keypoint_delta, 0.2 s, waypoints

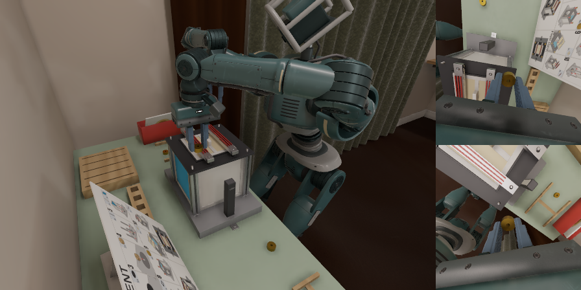R -11 348 849, -1 100 2, -98 -2 20, 25. L -54 348 545, 0 100 0, -90 0 -43, 25. Base. Camera 626, 0 54 84, 100 0 0

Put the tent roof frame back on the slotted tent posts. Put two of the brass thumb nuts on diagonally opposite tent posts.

R516514475491500502508500492 L481513519509500500489500498 B500500500
